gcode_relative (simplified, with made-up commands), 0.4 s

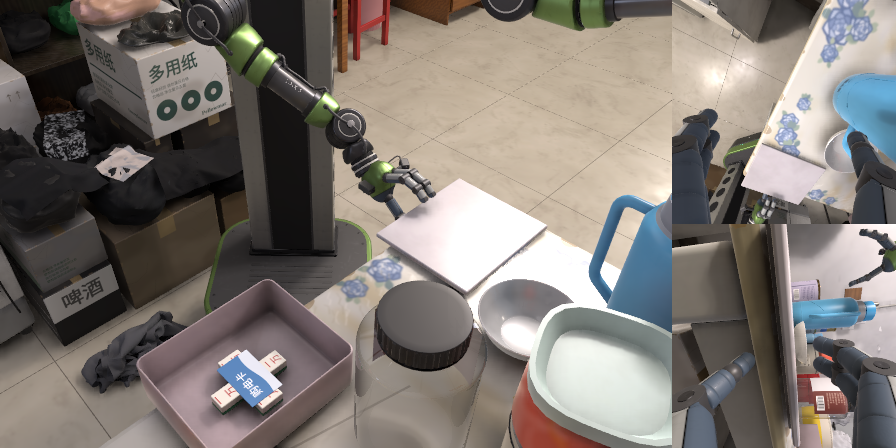R 351 315 4, 71 70 -6, 4 5 100, 59, tips 0 -39 145, 12 37 147, -12 37 147. L 531 686 248, 0 0 -100, 91 -41 0, 126, tips 0 75 145, 12 -74 147, -12 -74 147. Camera 1292 177 769, -76 -3 -65, -3 100 -1

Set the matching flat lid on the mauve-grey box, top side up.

T1 G91 G1 X-0.6 Y0.8 Z0.2 A0.3 B-0.4 C-0.1 S58.9
